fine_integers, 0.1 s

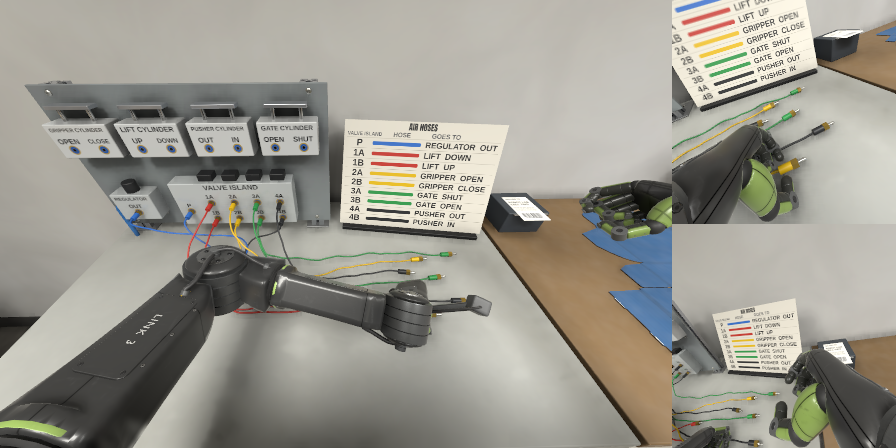R 412 -438 1087, 15 77 -62, 98 -18 1, 15, tips 17 25 106, 17 68 107, 6 43 74, -10 40 66, -21 39 59. L 374 -205 847, -4 -38 -93, -100 10 0, 12, tips 17 -28 106, 17 -66 108, 7 -43 74, -10 -40 66, -21 -39 60. Base. Camera 106 -5 1344, 76 -1 -65, -2 -100 0
41196,-43812,108660,-18589,-15537,-9068,1511,1662,2547,10591,1720,6783,10724,601,4331,7410,-1020,4022,6607,-2135,3874,5933,37411,-20467,84651,19017,-20986,3745,1175,1747,-2772,10641,1734,-6554,10808,659,-4340,7441,-993,-4004,6584,-2146,-3877,5959,0,0,0

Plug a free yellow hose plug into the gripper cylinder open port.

41184,-43828,108648,-18586,-15534,-9069,1532,1655,2601,10555,1712,6763,10722,650,4315,7456,-1026,4013,6611,-2102,3879,5934,37528,-20553,84451,18981,-20939,3789,751,1733,-3063,10638,1781,-6160,10705,659,-4341,7368,-999,-4004,6538,-2124,-3874,5965,-7,9,1
